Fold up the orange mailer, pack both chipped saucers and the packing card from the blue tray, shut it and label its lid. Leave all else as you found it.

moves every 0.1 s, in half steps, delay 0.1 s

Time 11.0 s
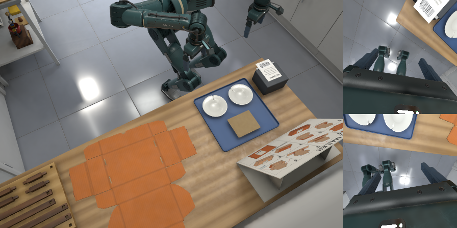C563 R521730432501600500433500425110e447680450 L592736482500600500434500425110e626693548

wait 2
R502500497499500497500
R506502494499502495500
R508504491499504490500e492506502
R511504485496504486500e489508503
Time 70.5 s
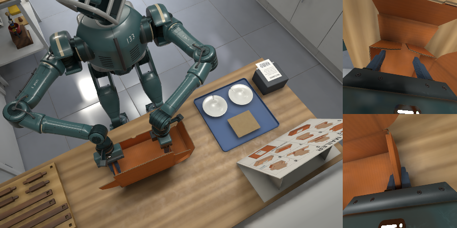C563 R436775319520586454408501461009e353713358 L485763348500600499536499407075e528700409

hold
R500544500500500500510 L500504496502500501475
R500546500500498500504 L500496496
R500544500 L500464496
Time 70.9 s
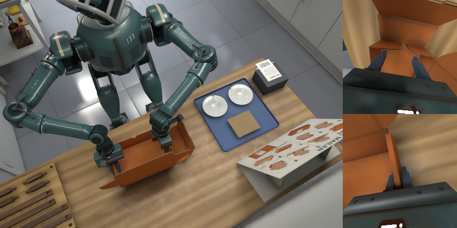C563 R436776319520587455408501461018e353713358 L485763348499600499536500407065e528700409

L503434499500504500500
R498542496495502501500 L517440514500526500500
R498540496 L530466528500550500500
R498526496 L537478532501558498500
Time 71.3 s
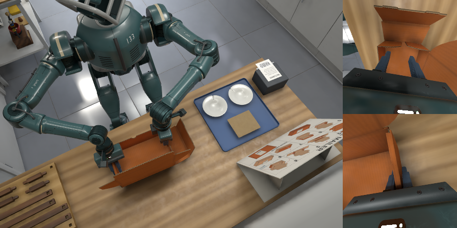C563 R436776320521587456409502460013e353713358 L487751350499600499523499403050e529695412

R498514496 L538480531503560499500
R498510496 L540482527501560503500
L544484523498560503500
L547490518498560503500e535502536
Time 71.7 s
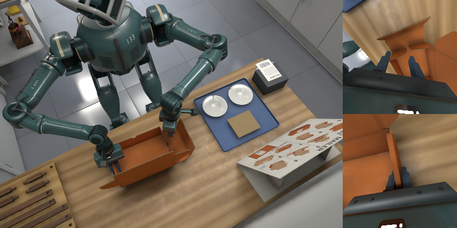C563 R436776320520587456408501460013e353713358 L496746357498600499477499403050e538695419

L552496514497560505500
L558502508493560508500
L558506503492560509500
L560510500491560508500
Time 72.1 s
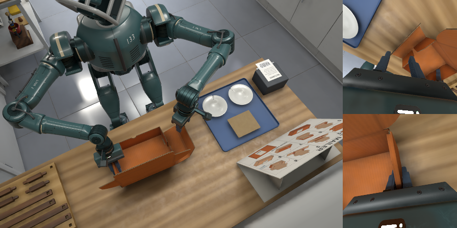C563 R436775320521587455408501460013e353712358 L508746360493600497436493424050e546697427

L559512497491558508500
L550524496490548510500
L537532496489536512500
L523526497492522507500
